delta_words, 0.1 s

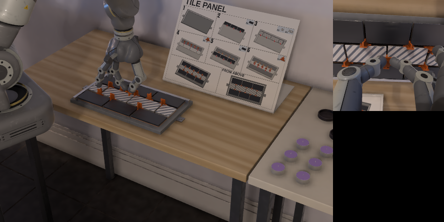R -142 833 1387, 0 100 0, -85 0 53, 5, tips 0 -16 176, 30 96 176, 0 12 177, -30 97 175. Base. Camera 906, -1 56 83, 100 2 0

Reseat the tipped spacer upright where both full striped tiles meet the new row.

R up 4 tipaway 0 close 5t500505498i500500500m500493497r500497501 B500500500
